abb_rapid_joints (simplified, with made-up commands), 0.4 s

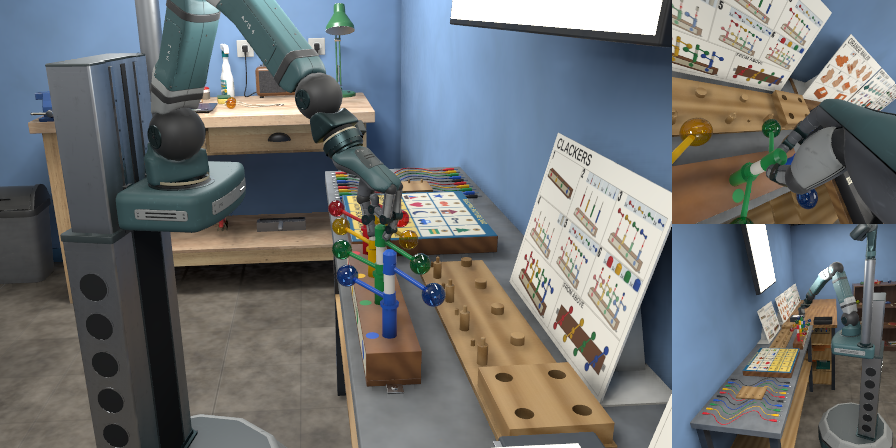R joints 33 17 115 12 0, 520 -280 182, 0 0 -100, 84 -54 0, 5, tips 14 33 123, 15 62 125, 7 45 63. Torso joints 618. Base. Camera 658 -1295 541, -19 93 -32, 98 19 -2
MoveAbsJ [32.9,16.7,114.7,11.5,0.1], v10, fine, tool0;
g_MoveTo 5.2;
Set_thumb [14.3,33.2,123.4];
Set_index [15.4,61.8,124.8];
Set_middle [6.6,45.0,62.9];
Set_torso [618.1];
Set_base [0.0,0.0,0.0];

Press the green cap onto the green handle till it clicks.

MoveAbsJ [32.8,14.7,113.5,14.7,0.2], v60, fine, tool0;
g_MoveTo 17.7;
Set_thumb [14.1,22.7,123.6];
Set_index [15.6,70.2,125.0];
Set_middle [6.7,43.6,68.4];
Set_base [0.1,0.0,0.1];
